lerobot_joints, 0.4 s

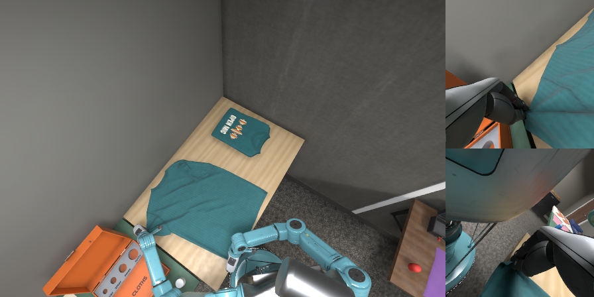R joints 59 -17 -91 81 80 -70 -52, 180 201 40, 0 0 -100, -82 57 0, 0, tips 13 40 124, 21 46 124, 4 47 124. L joints 1 55 19 82 31 -64 40, 411 669 46, 0 0 -100, -62 -79 0, 0, tips 11 -44 124, 23 -51 126, 4 -48 125. Torso joints 291. Base. Camera 246 220 1385, 42 -4 -91, -14 -99 -2
{"right_j1.pos": 59.0, "right_j2.pos": -17.0, "right_j3.pos": -91.3, "right_j4.pos": 81.3, "right_j5.pos": 79.9, "right_j6.pos": -70.1, "right_j7.pos": -51.9, "right_grip.pos": 0, "right_thumb_x.pos": 13.5, "right_thumb_y.pos": 39.6, "right_thumb_z.pos": 123.9, "right_index_x.pos": 21.5, "right_index_y.pos": 45.8, "right_index_z.pos": 124.2, "right_middle_x.pos": 3.7, "right_middle_y.pos": 46.5, "right_middle_z.pos": 124.5, "left_j1.pos": 0.6, "left_j2.pos": 54.6, "left_j3.pos": 18.8, "left_j4.pos": 82.5, "left_j5.pos": 31.2, "left_j6.pos": -63.9, "left_j7.pos": 39.6, "left_grip.pos": 0, "left_thumb_x.pos": 11.4, "left_thumb_y.pos": -43.6, "left_thumb_z.pos": 123.8, "left_index_x.pos": 22.7, "left_index_y.pos": -51.1, "left_index_z.pos": 126.0, "left_middle_x.pos": 4.3, "left_middle_y.pos": -48.3, "left_middle_z.pos": 124.7, "t1.pos": 290.7, "forward.pos": 0.0, "left.pos": 0.0, "turn_left.pos": 0.0}

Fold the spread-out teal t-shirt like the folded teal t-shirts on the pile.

{"right_j1.pos": 60.4, "right_j2.pos": -15.8, "right_j3.pos": -89.8, "right_j4.pos": 83.6, "right_j5.pos": 80.4, "right_j6.pos": -71.2, "right_j7.pos": -50.4, "right_grip.pos": 0, "right_thumb_x.pos": 20.6, "right_thumb_y.pos": 79.0, "right_thumb_z.pos": 100.9, "right_index_x.pos": 16.5, "right_index_y.pos": 20.7, "right_index_z.pos": 108.8, "right_middle_x.pos": 5.0, "right_middle_y.pos": 34.4, "right_middle_z.pos": 116.9, "left_j1.pos": 2.2, "left_j2.pos": 56.4, "left_j3.pos": 19.1, "left_j4.pos": 86.3, "left_j5.pos": 31.8, "left_j6.pos": -68.4, "left_j7.pos": 40.6, "left_grip.pos": 0, "left_thumb_x.pos": 21.0, "left_thumb_y.pos": -82.5, "left_thumb_z.pos": 99.4, "left_index_x.pos": 17.5, "left_index_y.pos": -21.4, "left_index_z.pos": 109.1, "left_middle_x.pos": 5.4, "left_middle_y.pos": -36.2, "left_middle_z.pos": 117.6, "t1.pos": 290.7, "forward.pos": 0.0, "left.pos": 0.1, "turn_left.pos": 0.0}
